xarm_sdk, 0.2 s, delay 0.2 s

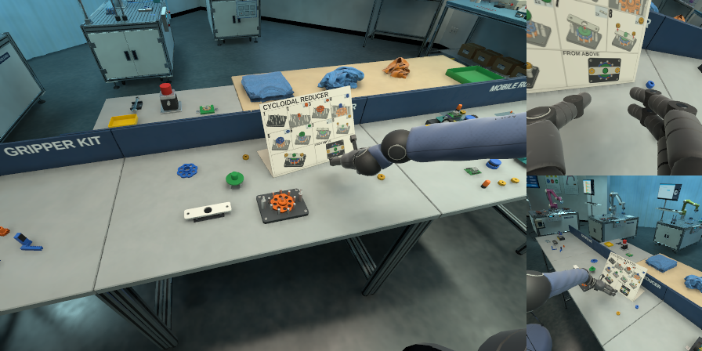R 802 -526 104, 75 -29 -59, -19 -95 23, 60, tips 0 -49 177, 15 34 178, -15 34 178. Base. Head -13 44. Camera 135 -28 749, 70 -16 -70, -23 -97 0
arm.set_servo_cartesian([802.3, -526.4, 104.3, 158.7, -50.7, 5.3])
arm.set_gripper_position(336)
arm.move_thumb(0.0, -48.7, 176.8)
arm.move_index(15.2, 34.0, 178.2)
arm.move_middle(-15.2, 34.0, 178.1)
base.move(0.0, 0.0, 0.0)
head.move(-13.1, 44.1)

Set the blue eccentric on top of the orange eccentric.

arm.set_servo_cartesian([838.0, -628.4, 71.7, 171.0, -55.8, -15.6])
arm.set_gripper_position(208)
arm.move_thumb(0.0, -34.6, 176.9)
arm.move_index(15.2, 27.2, 178.2)
arm.move_middle(-15.2, 27.2, 178.1)
